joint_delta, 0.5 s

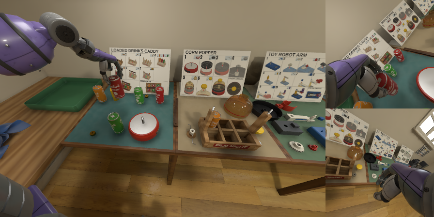R joints 149 84 -98 129 -105 83 -125, 448 -319 266, 0 0 -100, 98 -17 0, 22, tips 15 28 125, 23 65 125, 6 65 125, -10 40 66. L joints 112 95 -69 108 85 -66 15, 464 456 231, 0 0 -100, -100 -2 0, 46, tips 15 -15 124, 24 -76 126, 6 -75 125, -10 -43 56. Torso joints 375. Base. Head 29 44. Camera 175 40 478, 63 35 -69, 49 -87 0

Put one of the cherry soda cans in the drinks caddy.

R466502524502493497501500t500500500i500501501m500500500r500500500 L622344506494459343623485t501482497i499510498m500510497r500501500 T504 B500500500
